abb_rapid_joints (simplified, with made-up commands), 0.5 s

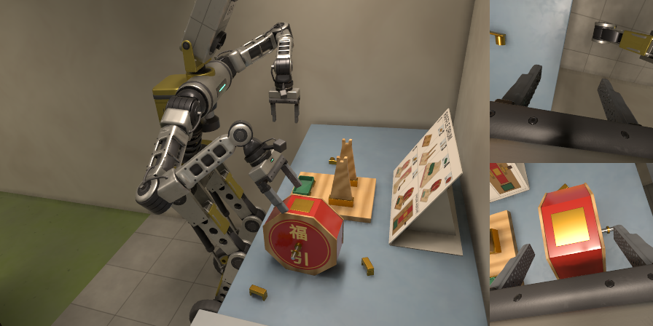R joints -7 63 29 126 -121 90 -152, 406 -431 226, 58 -10 -81, -17 -99 0, 110. L joints 113 42 -107 131 -77 78 -12, 309 129 198, -2 0 -100, -99 11 2, 78. Torso joints 383. Base. Camera 546 -1263 808, -25 83 -49, 97 23 -11
T_ROB_R: MoveAbsJ [-7.5,63.0,29.1,126.1,-121.3,90.4,-151.8], v10, fine, tool0;
T_ROB_R: g_MoveTo 110.0;
T_ROB_L: MoveAbsJ [112.9,42.3,-107.3,130.7,-77.0,78.4,-12.0], v10, fine, tool0;
T_ROB_L: g_MoveTo 78.5;
Set_torso [382.7];
Set_base [0.0,0.0,0.0];

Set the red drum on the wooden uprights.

T_ROB_R: MoveAbsJ [-11.0,59.6,27.5,126.0,-125.6,86.7,-152.5], v80, fine, tool0;
Set_base [0.1,0.0,0.0];
